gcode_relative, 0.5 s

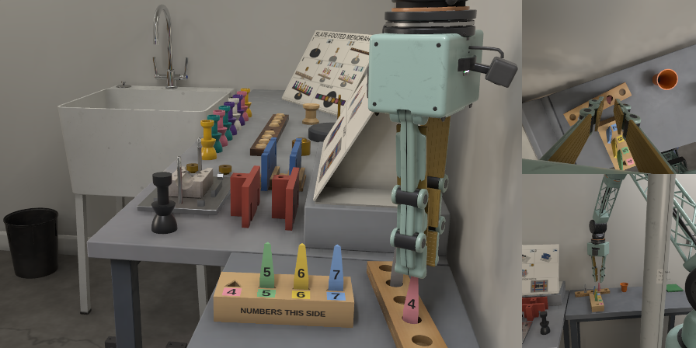R 754 289 106, 3 0 -100, -45 -89 -1, 26. Camera 664 -353 375, -13 95 -28, 99 14 1

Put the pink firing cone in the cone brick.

G91 G1 X-0.1 Y0.0 Z-47.1
